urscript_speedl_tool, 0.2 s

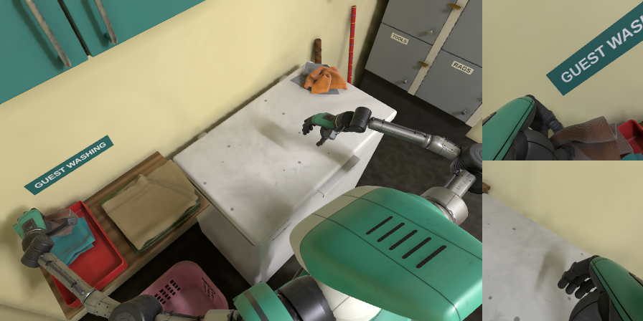R 228 905 712, -18 98 2, -61 -12 78, 49, tips 15 15 124, 21 79 125, 4 79 125, -13 80 122, -28 82 110. L -665 904 393, -26 91 32, 64 41 -65, 0, tips 16 -37 123, 16 -57 124, 7 -45 63, -10 -43 56, -22 -42 51. Base. Camera 1906, -3 83 56, 100 4 0

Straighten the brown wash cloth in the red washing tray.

speedl(in_tool([0.000, 0.000, 0.000, 0.00, 0.00, 0.00]), a=5) # right
rq_move(124) # right
set_thumb([0.000, 0.000, 0.000]) # right
set_index([0.000, 0.000, 0.000]) # right
set_middle([0.000, 0.000, 0.000]) # right
set_ring([0.000, 0.000, 0.000]) # right
set_little([0.000, 0.000, 0.000]) # right
speedl(in_tool([-0.001, -0.031, -0.017, 0.11, 0.00, -0.05]), a=5) # left
rq_move(255) # left
set_thumb([0.000, 0.000, 0.000]) # left
set_index([0.000, 0.000, 0.000]) # left
set_middle([0.000, 0.000, 0.000]) # left
set_ring([0.000, 0.000, 0.000]) # left
set_little([0.000, 0.000, 0.000]) # left
set_base([0.000, 0.000, 0.00])
